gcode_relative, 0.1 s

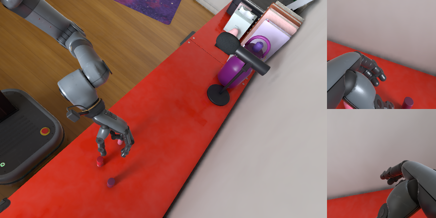R 577 -99 937, 24 72 -65, 95 -32 -1, 96, tips 17 -13 122, 29 106 124, 6 107 125, -18 107 121. L 583 159 797, 43 -47 -77, -74 -67 0, 42, tips 17 -17 124, 26 -75 125, 6 -76 125, -13 -40 67. Camera 673 22 1411, -9 51 -86, 77 58 26

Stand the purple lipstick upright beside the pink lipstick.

T1 G91 G1 X0.0 Y-0.1 Z0.0
T2 G91 G1 X1.9 Y-1.9 Z-2.5 A0.0 B0.0 C-0.7 S41.9
